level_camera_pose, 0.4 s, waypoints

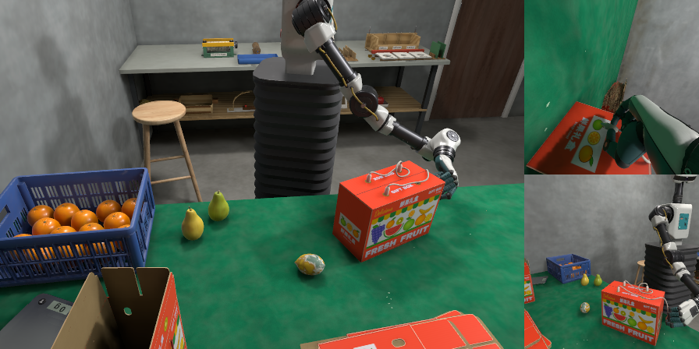R 523 672 913, -79 45 -42, 46 -3 -89, 0, tips 18 37 105, 18 59 107, 6 45 63, -10 42 56, -22 42 51. Base. Camera 781, 0 55 84, 100 0 0
R631668478421545458546497411000t500500500i500500500m500500500r500500500l500500500 B500500500

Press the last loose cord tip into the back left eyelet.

R633641472424548456551501414000t500507497i501493497m500499501r500501499l501499500
